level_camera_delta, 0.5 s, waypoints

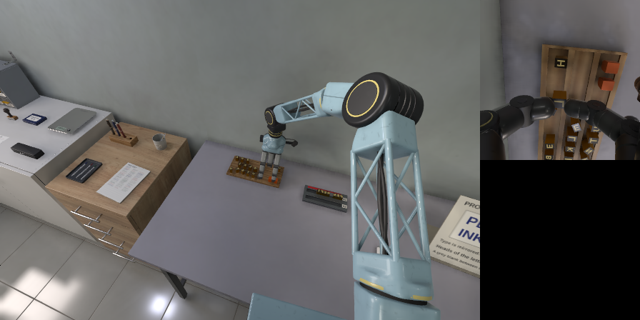R 154 825 777, 1 100 2, -27 2 -96, 10, tips 0 -19 158, 30 102 173, 0 15 160, -30 101 174. Camera 1645, 0 72 69, 100 0 0

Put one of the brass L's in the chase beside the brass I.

R590479430505502495490t500505497i500494503m500493496r500496501
